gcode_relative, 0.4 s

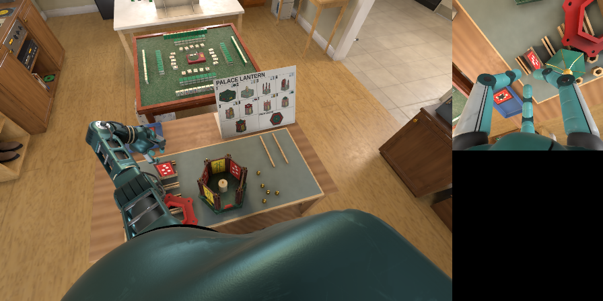R 601 -84 193, -4 -20 -98, -5 98 -19, 26, tips 0 -22 153, 18 10 153, -18 10 153. Base. Head -37 57. Camera 86 -42 893, 44 -33 -84, -60 -80 0

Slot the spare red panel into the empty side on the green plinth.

G91 G1 X-7.7 Y-1.9 Z-16.1 A0.5 B2.6 C4.7 S25.4
